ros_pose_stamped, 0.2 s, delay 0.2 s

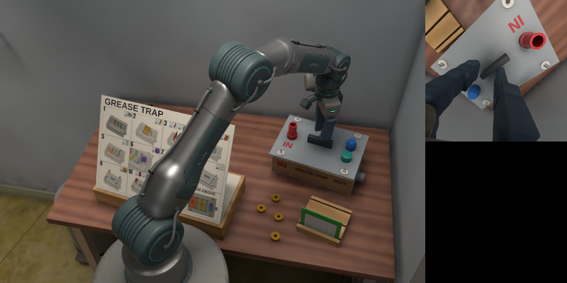R 361 -555 192, 0 0 -100, 100 -5 0, 30. Base. Camera -573 -78 1197, 69 -10 -72, -20 -98 -6
pose: {position: {x: 0.3611, y: -0.5551, z: 0.1922}, orientation: {x: -0.725, y: -0.689, z: -0.002, w: 0.000}}
gripper: {position: 0.0303}
base: {forward: 0.0000, left: 0.0000, turn_left: 0.000}

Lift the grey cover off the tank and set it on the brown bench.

pose: {position: {x: 0.3683, y: -0.5653, z: 0.1891}, orientation: {x: -0.889, y: -0.458, z: -0.002, w: -0.003}}
